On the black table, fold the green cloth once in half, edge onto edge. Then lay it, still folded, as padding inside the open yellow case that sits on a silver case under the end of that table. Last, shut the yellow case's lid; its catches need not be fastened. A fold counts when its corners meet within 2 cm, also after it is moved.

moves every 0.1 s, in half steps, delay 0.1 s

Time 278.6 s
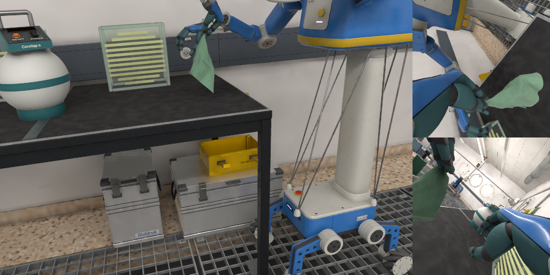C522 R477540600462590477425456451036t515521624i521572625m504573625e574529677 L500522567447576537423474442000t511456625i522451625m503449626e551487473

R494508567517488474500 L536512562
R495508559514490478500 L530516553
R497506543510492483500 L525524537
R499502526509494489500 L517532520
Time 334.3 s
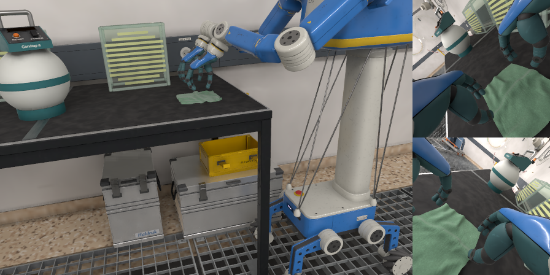C522 R482569592503599489403501477047t515516624i521578625m504578625e565544655 L493570558499600509600500502039t515480624i521426625m504426625e565531483

L535510510498538500500t500498500i500503500m500503500
L533508510498538500500t500497500i500504500m500504500
L533508508500538502500t500497501e505488473
L531508508500536502500i500505500m500504500
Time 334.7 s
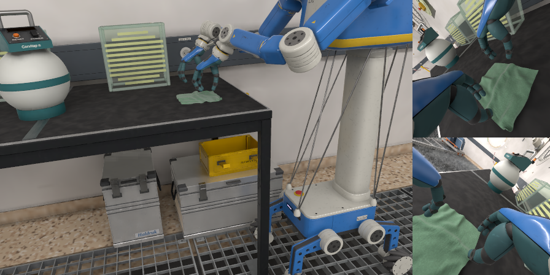C522 R482569592503599489403501477047t515516624i521578625m504578625e565544655 L500573560501600508597501475030t515476624i521431625m505430625e567530477

L525508505498530502500t500496500i500505500m500504500
L521510504498524500500t500495500i500505500m500504500
L514514500498518500500t500495500i500505500m500504500
L510522499500514500500t500495500i500505500m500504500
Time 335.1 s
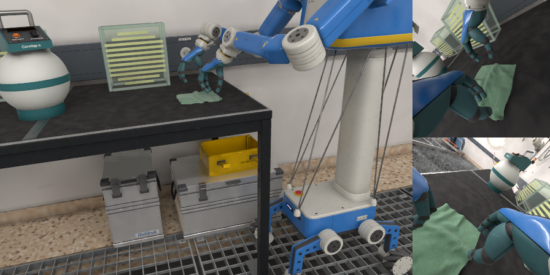C522 R482569592503599490403501477047t515516624i521578625m504578625e565544655 L504576561501600507590502455020t515471625i521437625m505435625e568529474

L508526497500512502500t500495500i500504500m500504500
L507524495498510502500m500504500
L505516495498506500500t500495499i500503499m500501500
Lt501488496i500508497m500503499
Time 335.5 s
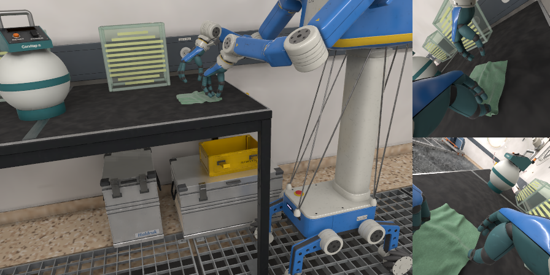C522 R482569592503599489403501477047t515516624i521578625m504578625e565544655 L505581561501600505586502448010t516466625i521441625m505440625e569530473

Lt500497499i500501500m499500500
Lt500495498i500502499m500502499
Lt500493498i499504499m500503499
L502500500t499505502i500497501m500501501
